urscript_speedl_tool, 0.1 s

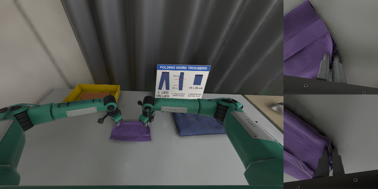R 32 614 362, -4 100 -4, 69 5 72, 7. L -174 614 366, 4 100 -3, -71 5 70, 7. Base. Head 0 42. Camera 628, 0 67 74, 100 0 0

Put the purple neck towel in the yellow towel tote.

speedl(in_tool([-0.015, -0.010, -0.040, -0.05, -0.06, 0.00]), a=5) # right
rq_move(237) # right
speedl(in_tool([0.005, -0.007, -0.032, -0.05, 0.04, 0.00]), a=5) # left
rq_move(251) # left
set_base([0.000, 0.000, 0.00])
set_head([0.00, 0.00])
